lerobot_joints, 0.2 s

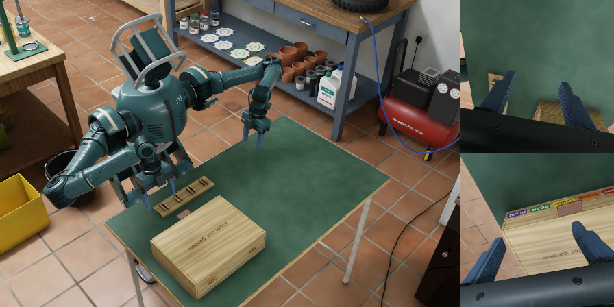R joints 88 60 -63 127 -86 105 67, 379 -230 191, 21 1 -98, 1 100 1, 90. L joints 105 64 -86 122 -69 91 -29, 364 215 181, 0 -21 -98, 100 2 0, 59. Torso joints 266. Base. Camera 1342 -797 1333, -56 51 -65, 68 73 0
{"right_j1.pos": 88.4, "right_j2.pos": 59.8, "right_j3.pos": -63.4, "right_j4.pos": 127.3, "right_j5.pos": -86.4, "right_j6.pos": 105.3, "right_j7.pos": 67.3, "right_grip.pos": 82, "left_j1.pos": 105.2, "left_j2.pos": 64.5, "left_j3.pos": -86.4, "left_j4.pos": 121.9, "left_j5.pos": -69.2, "left_j6.pos": 90.7, "left_j7.pos": -29.4, "left_grip.pos": 54, "t1.pos": 266.2, "forward.pos": 0.0, "left.pos": 0.0, "turn_left.pos": 0.0}

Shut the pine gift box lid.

{"right_j1.pos": 93.0, "right_j2.pos": 64.3, "right_j3.pos": -66.4, "right_j4.pos": 125.3, "right_j5.pos": -83.4, "right_j6.pos": 105.3, "right_j7.pos": 61.9, "right_grip.pos": 82, "left_j1.pos": 105.2, "left_j2.pos": 64.4, "left_j3.pos": -86.4, "left_j4.pos": 121.9, "left_j5.pos": -69.2, "left_j6.pos": 90.8, "left_j7.pos": -29.4, "left_grip.pos": 54, "t1.pos": 266.1, "forward.pos": 0.0, "left.pos": 0.1, "turn_left.pos": 0.0}
